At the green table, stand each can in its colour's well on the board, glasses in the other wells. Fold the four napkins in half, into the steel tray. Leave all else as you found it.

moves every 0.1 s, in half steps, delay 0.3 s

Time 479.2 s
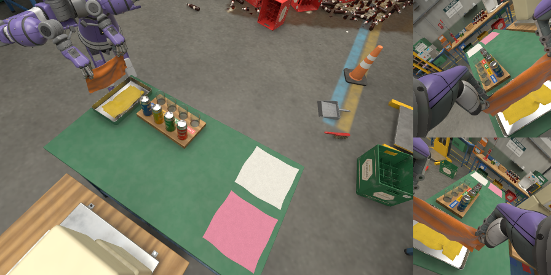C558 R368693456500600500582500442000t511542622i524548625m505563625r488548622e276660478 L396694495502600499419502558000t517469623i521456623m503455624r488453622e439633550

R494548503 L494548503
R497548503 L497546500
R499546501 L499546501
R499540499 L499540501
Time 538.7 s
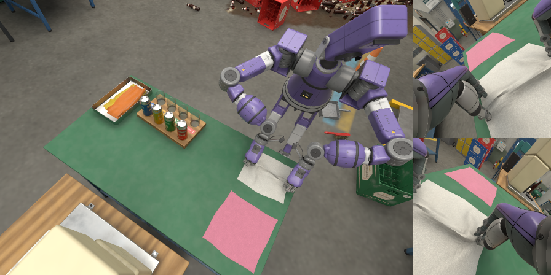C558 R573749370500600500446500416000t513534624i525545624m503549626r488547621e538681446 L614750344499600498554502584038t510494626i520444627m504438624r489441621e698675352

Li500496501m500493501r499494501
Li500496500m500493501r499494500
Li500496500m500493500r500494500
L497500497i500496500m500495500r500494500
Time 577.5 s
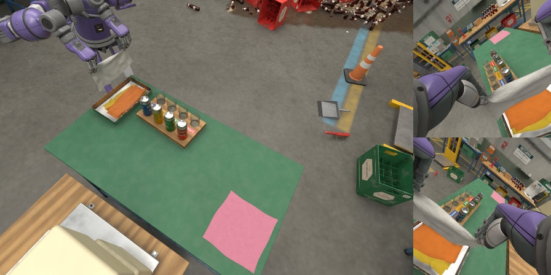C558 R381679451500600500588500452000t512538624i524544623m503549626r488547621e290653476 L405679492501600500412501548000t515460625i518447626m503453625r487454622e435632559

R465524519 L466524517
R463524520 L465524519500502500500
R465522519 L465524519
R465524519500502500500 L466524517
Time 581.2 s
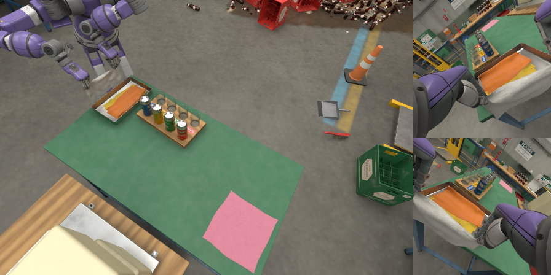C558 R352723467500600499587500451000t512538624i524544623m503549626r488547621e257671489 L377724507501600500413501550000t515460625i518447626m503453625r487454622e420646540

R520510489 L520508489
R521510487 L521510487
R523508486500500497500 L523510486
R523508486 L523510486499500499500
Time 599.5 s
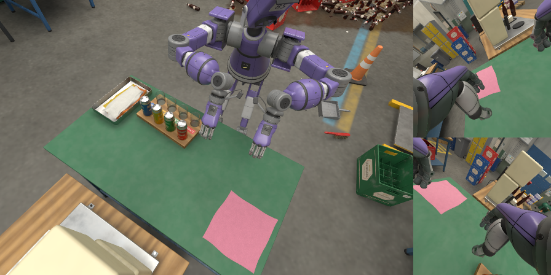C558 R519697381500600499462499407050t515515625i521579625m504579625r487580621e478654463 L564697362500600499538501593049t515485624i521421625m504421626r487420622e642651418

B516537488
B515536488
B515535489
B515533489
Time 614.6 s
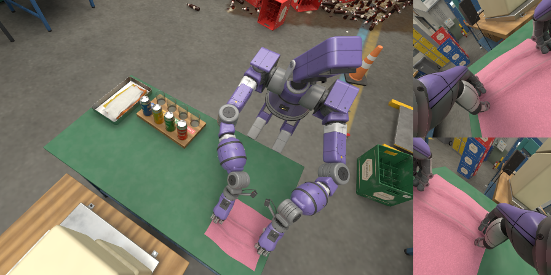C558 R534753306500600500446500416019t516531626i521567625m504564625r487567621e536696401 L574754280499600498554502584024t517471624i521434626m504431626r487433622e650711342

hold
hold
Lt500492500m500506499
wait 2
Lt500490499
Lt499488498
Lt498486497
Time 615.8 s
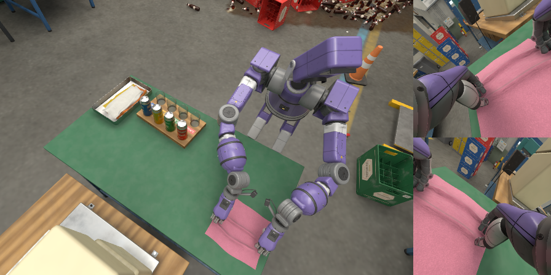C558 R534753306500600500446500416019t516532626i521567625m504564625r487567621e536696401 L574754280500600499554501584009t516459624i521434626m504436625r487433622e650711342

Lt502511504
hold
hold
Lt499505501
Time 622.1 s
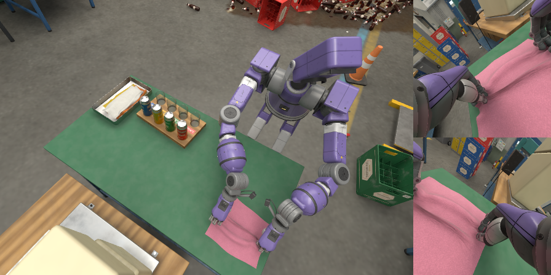C558 R532752304500600500445500416006t518544623i521566625m504563625r487567621e538695400 L574753280500600499554501584000t514457625i522446627m504446625r488453622e651711342

L500500500
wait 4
Rt499489501i500496500m500496500r500496501
Rt500489501
Rt499488501i500496500m500496500r500496501
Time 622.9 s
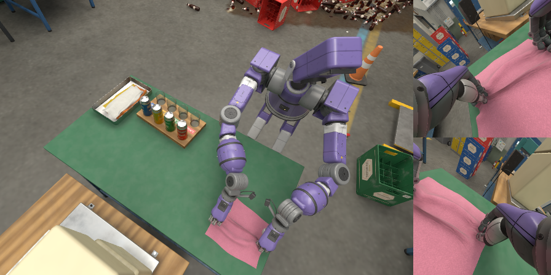C558 R532752304500600500445500416006t518544623i521566625m504563625r487567621e538695400 L574753280500600499554501584000t514457625i522446627m504446625r488453622e651711342

Rt499486501i500496500m500496500r500495500
Rt498486501i500496500r500495499
Rt498485500i500496500
Rt498488500i500497500
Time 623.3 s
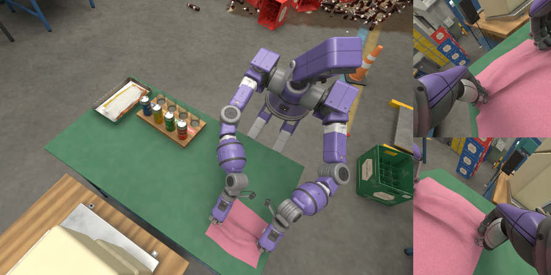C558 R532752304500600500445500416013t517533624i521562625m504559625r487562622e538695400 L574753280500600499554501584000t514457625i522446627m504446625r488453622e651711342

Rt499492500r500499500
hold
hold
Rt499495500
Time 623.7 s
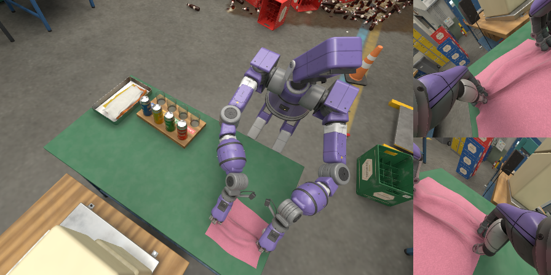C558 R532752304500600500445500416026t515516624i521558625m504557625r487558621e538695400 L574753280500600499554501584000t514457625i522446627m504446625r488453622e651711342

hold
hold
Rt500499500
hold
hold
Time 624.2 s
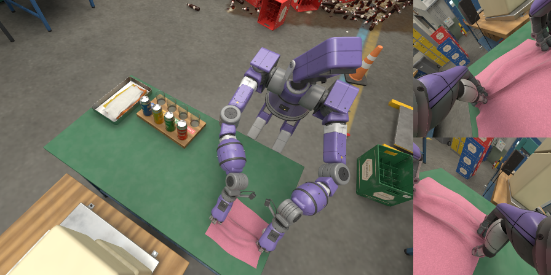C558 R532752304500600500445500416031t514511625i521557625m504557625r487558621e538695400 L574753280500600499554501584000t514457625i522446627m504446625r488453622e651711342

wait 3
R500502500
R501504501
R503506503
R503506500503498500500
hold
hold
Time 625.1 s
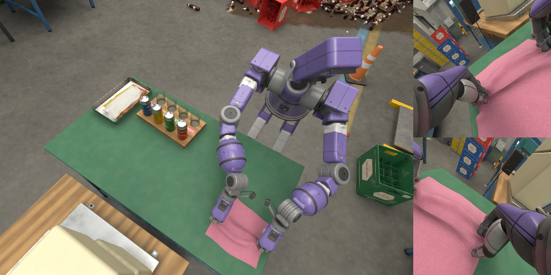C558 R532752304500600500445500416032t514510625i521557625m504557625r487558621e538695400 L574753280500600499554501584000t514457625i522446627m504446625r488453622e651711342

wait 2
R500502500
R500504500
hold
R500504500
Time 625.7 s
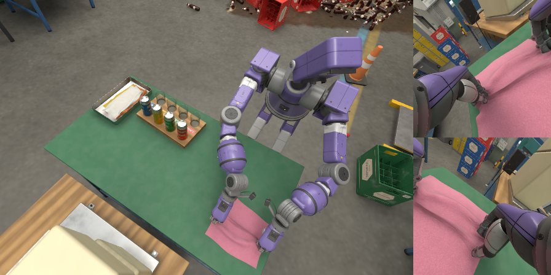C558 R533753304500600501446501416032t514510625i521557625m504557625r487558621e539696399 L574753280500600499554501584000t514457625i522446627m504446625r488453622e651711342

hold
R500504500
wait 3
Rt501513500
Rt501512501
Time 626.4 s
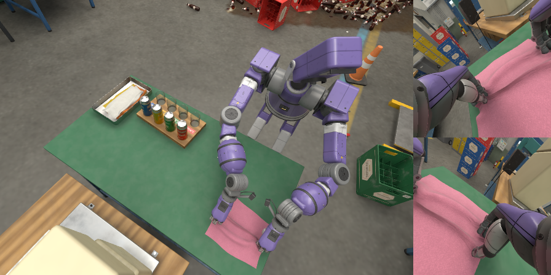C558 R533753304500600501446501416032t514510625i521557625m504557625r487558621e539696399 L574753280500600499554501584000t514457625i522446627m504446625r488453622e651711342

Rt501512500
Rt502512500
Rt502514499
L499502499
Rt502513499
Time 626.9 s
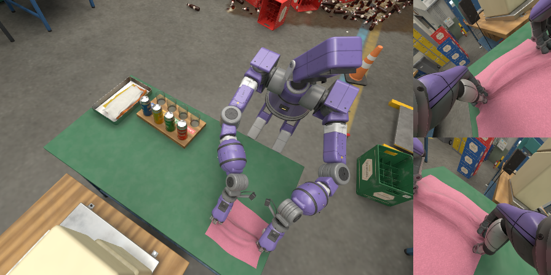C558 R533753304500600501446501416025t515517625i521557625m504557625r487558621e539696399 L574753280500600499554501584000t514457625i522445627m504446625r488453622e651711342

hold
hold
hold
hold
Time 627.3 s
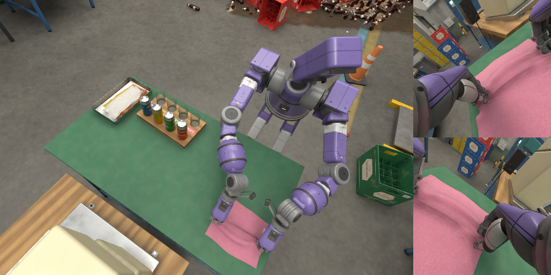C558 R533753304501600501446501416017t516525626i521557625m504557625r487558621e539696399 L574753280500600499554501584000t514457625i522446627m504446625r488453622e651711342

Rt501505499
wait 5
Rt502515497
hold
Rt502514497
Rt502511497
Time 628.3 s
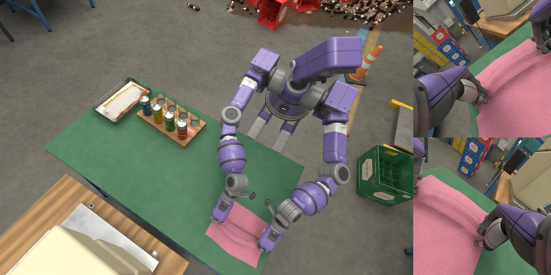C558 R533753304501600501446501416012t516530625i521557625m504557625r487558621e539696399 L574753280500600499554501584000t514457625i522446627m504446625r488453622e651711342

hold
hold
hold
hold
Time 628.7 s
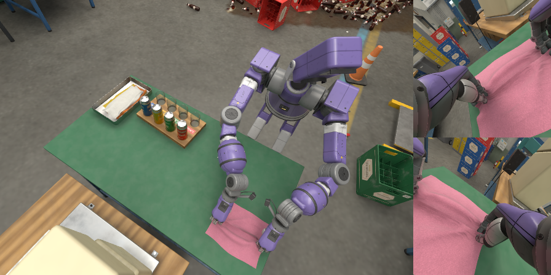C558 R533753304500600501446501416002t518541623i521558626m504558625r487558621e539696399 L574753280500600499554501584000t514457625i522446627m504446625r488453622e651711342

hold
Rt497496501i500494500m500495500r500495500
hold
R499502501i499493500m500494500r500495500
Ri499492498m500494499r500495500
Ri499491498m500494500r500495500
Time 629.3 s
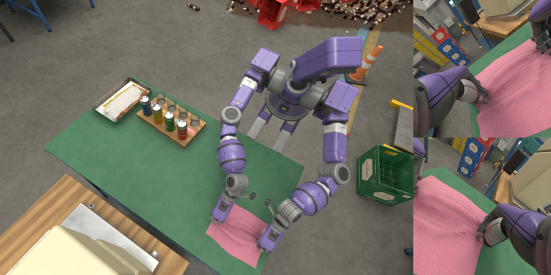C558 R533753304500600500446501416002t517540624i522557626m504556626r487555622e539696399 L574753280500600499554501584000t514457625i522446627m504446625r488453622e651711342

Rt500502499i500495498m500499499r500495500
Rt501511497i499493498m501497498
Rt501520493i499489495m501495496
Rt502524491i498485494m501493497
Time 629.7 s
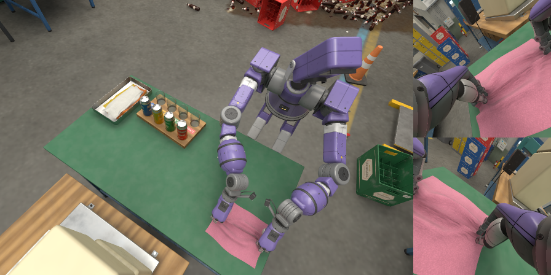C558 R533753304500600501446501416000t515536625i521551626m503551626r487549622e539696400 L574753280500600499554501584000t514457625i522446627m504446625r488453622e651711342

hold
hold
hold
R499502499
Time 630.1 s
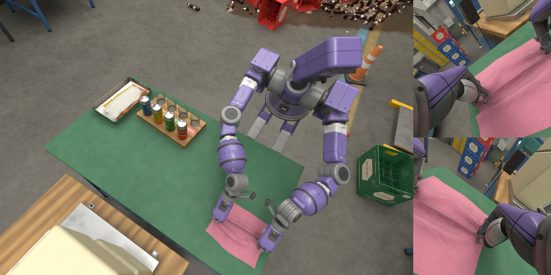C558 R533753304500600501446501416000t515537625i519551626m504551626r487547622e539696400 L574753280500600499554501584000t514457625i522446627m504446625r488453622e651711342

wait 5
R500500500 L501500499
R500496500 L501498499
R499494499 L499494499
R499494499 L499492499
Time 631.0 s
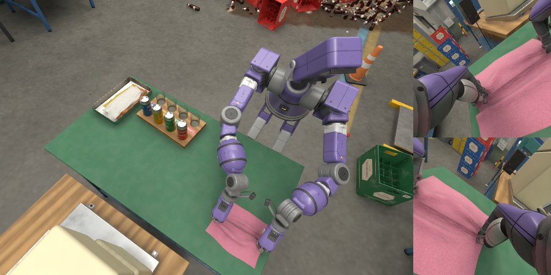C558 R533753304500600501446501416000t515537625i517551626m504550626r487547622e539696399 L574753280500600499554501584000t514457625i522446627m504446625r488453622e651711342

R500492500 L500490500
R500488500 L501490501
R500486500 L500488500
R500486500 L500488500
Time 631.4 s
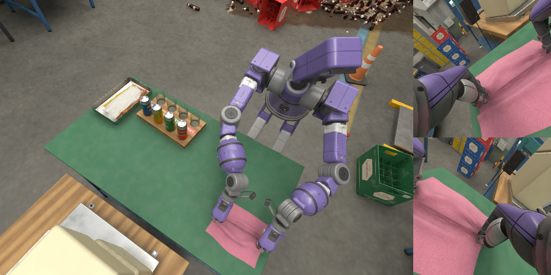C558 R533752304500600501446501416000t515537625i517552626m504550626r487547622e539695400 L574752280500600499554501584000t514457625i522445627m504446625r488453622e650710342

R500486500 L500486500
R500484500 L500484500
R500484500 L500482500
R499486501 L500484500
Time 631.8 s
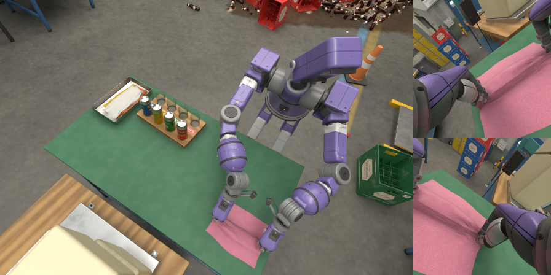C558 R533749304500600501446501416000t515537625i517552626m504550626r487547622e538694400 L574749280500600499554501584000t514457625i522445627m504446625r488453622e651709342

R499492501 L500492500
L500498500
hold
R500500500
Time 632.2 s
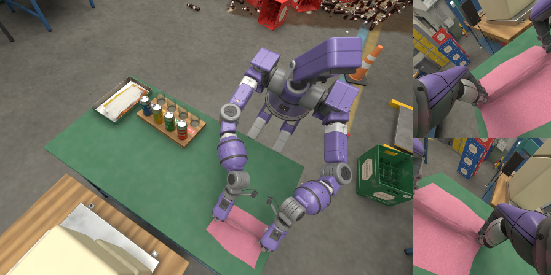C558 R533746304500600501446501416000t515537625i517552626m504550626r487547622e538692400 L574746280500600499554501584000t514457625i522445627m504446625r488453622e651708341

R500498500 L500498500
R500490500 L500490500
R500478500 L500480500
R500468500 L500468500
R500458500 L500458500
R500450500 L500448500
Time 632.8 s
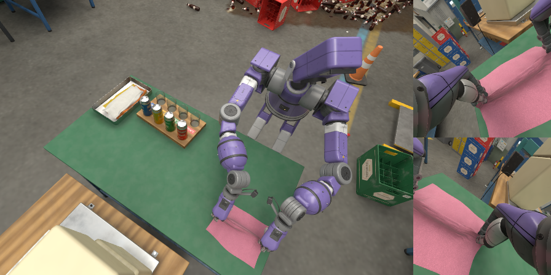C558 R533745304500600501446501416000t515537625i517552626m504550626r487547622e538692400 L574745280500600499554501584000t514457625i522445627m504446625r488453622e651707341

R500442500 L500442500
R500440500 L500438500
R500440500 L500442500
R500440500 L500440500
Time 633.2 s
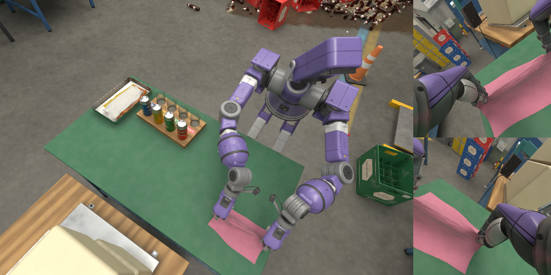C558 R533736304500600501446501416000t515537625i517552626m504550626r487547622e537687400 L574736280500600499554501584000t514457625i522445627m504446625r488453622e650704340

R499438501 L500438500e496462496
R500440506 L500440506
R499442510 L500440511
R496446521500498500500 L497446523500498500500
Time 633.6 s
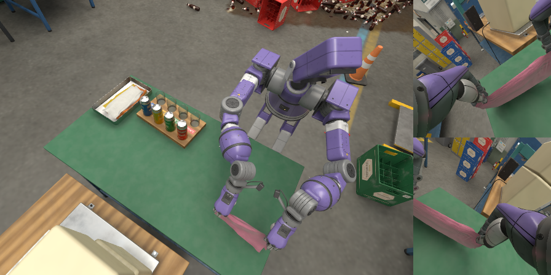C558 R533723304500600501446501416000t515537625i517552626m504550626r487547622e538680400 L574723280500600499554501584000t514457625i522445627m504446625r488453622e648697339

R493456530500496500500 L496458535500496500500
R490466535500494500500 L496464547500492500500
R489474540500490500500 L497474551500490500500
R489482542500490500500 L497484557500490500500
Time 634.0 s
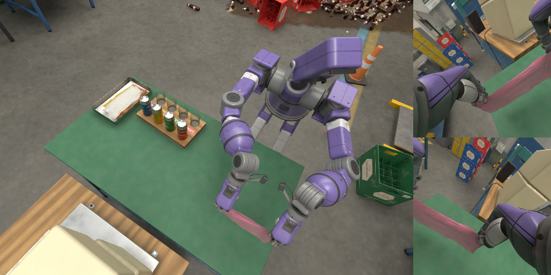C558 R532710307500600501447501415000t515537625i517552626m504550626r487547622e536674401 L574711283500600499554501584000t514457625i522445627m504446625r488453622e648691339

R489488542501490499500 L497490559501490499500
R489490542501490499500 L495490559501490499500
R487490544500490500500 L495490559500490500500
R489490545500490500500 L496490561500490500500
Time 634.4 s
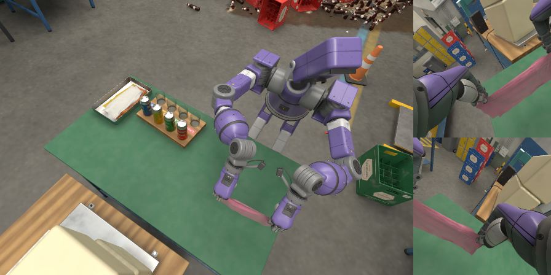C558 R530704315500600500452500412000t515537625i517552626m504550626r487547622e527671409 L573704294499600498548502588000t514457625i522445627m504446625r488453622e649690338

R490490544501488499500 L495490559503490500500e493496501
R489492542501488499500 L495490559503490500500e492482500
R489492542500490500500 L495490559501490499500e494472500
R490492544500490500500 L495492559501490499500e497464500
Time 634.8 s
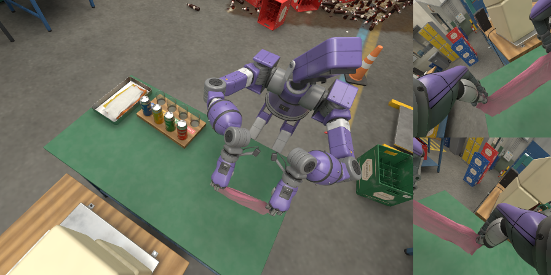C558 R528702325500600500459500409000t515537625i517552626m504550626r487547622e518671418 L573702307500600498541502591000t514457625i522445627m504446625r488453622e649691338

R489490545500490500500 L493490561500490500500e496454501
R489490545501490499500 L495492559500490500500e494452503
R490490544501490499500 L495490559500490500500e493452504
R490490544500490500500 L496490561501490499500m500506497e489452506
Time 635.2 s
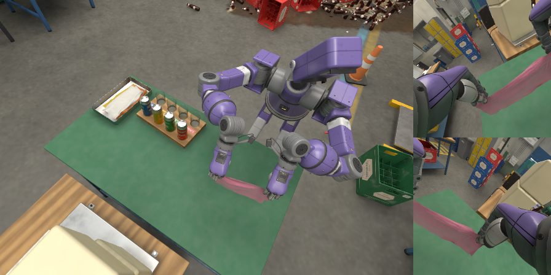C558 R525700334500600500466500406000t515537625i517552626m504550626r487547622e512672427 L571700320500600499534501594000t514457625i522445627m504446625r488453622e648685338

R492490542500490500500 L495490559503490500500e487450510
R490490544501490499500 L493488561501490501500e484446513
R489492542501490499500 L493490561500490500500e482446516
R492494537501490501500 L493494552501492499500e482456516
